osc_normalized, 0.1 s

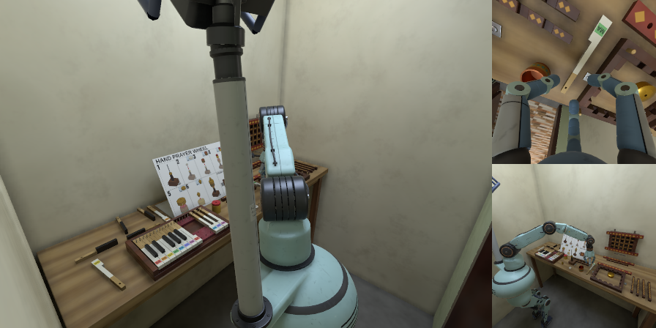R 402 -518 93, 0 -1 -100, -4 -100 1, 49, tips 0 -33 146, 28 16 147, -28 16 147. Base. Camera -316 488 649, 61 -70 -37, -75 -66 1

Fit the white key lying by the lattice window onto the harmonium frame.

[-0.018, -0.019, -0.076, 0.004, 0.008, 0.003, 0.31, 0.000, 0.000, 0.000, 0.000, 0.000, 0.000, 0.000, 0.000, 0.000, 0.000, 0.000, 0.000]
